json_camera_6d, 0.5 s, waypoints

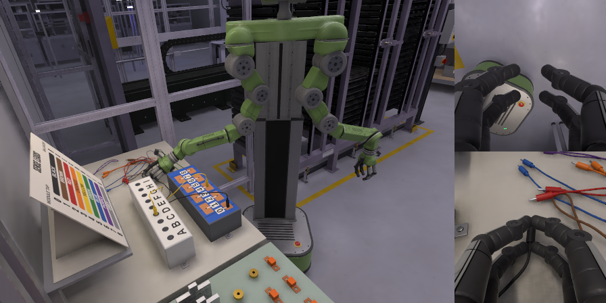R -400 128 1335, -80 59 2, -31 -45 84, 0, tips 18 -4 147, 18 7 147, -18 8 147, -18 -10 147. L 783 139 1537, 7 87 49, 38 43 -82, 24, tips 18 20 146, 18 -20 147, -18 -20 147, -18 20 147. Base. Camera 1586, -6 -87 -49
{"right": {"position": [-0.400, 0.128, 1.335], "rotation": [-0.506, -0.669, -0.545, -0.312, -0.448, 0.838], "gripper": 0.000, "thumb": [0.018, -0.004, 0.147], "index": [0.018, 0.007, 0.147], "middle": [-0.018, 0.008, 0.147], "ring": [-0.018, -0.010, 0.147]}, "left": {"position": [0.783, 0.139, 1.537], "rotation": [0.922, -0.240, 0.305, 0.382, 0.429, -0.818], "gripper": 0.024, "thumb": [0.018, 0.020, 0.146], "index": [0.018, -0.020, 0.147], "middle": [-0.018, -0.020, 0.147], "ring": [-0.018, 0.020, 0.147]}, "base": [0.000, 0.000, 0.000]}

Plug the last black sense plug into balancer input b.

{"right": {"position": [-0.400, 0.128, 1.335], "rotation": [-0.505, -0.669, -0.545, -0.312, -0.448, 0.838], "gripper": 0.000, "thumb": [0.018, 0.004, 0.143], "index": [0.018, -0.005, 0.141], "middle": [-0.018, -0.004, 0.141], "ring": [-0.018, 0.003, 0.141]}, "left": {"position": [0.783, 0.139, 1.538], "rotation": [0.922, -0.241, 0.304, 0.382, 0.429, -0.819], "gripper": 0.023, "thumb": [0.018, 0.020, 0.146], "index": [0.018, -0.020, 0.147], "middle": [-0.018, -0.020, 0.147], "ring": [-0.018, 0.019, 0.147]}, "base": [0.000, 0.000, 0.000]}
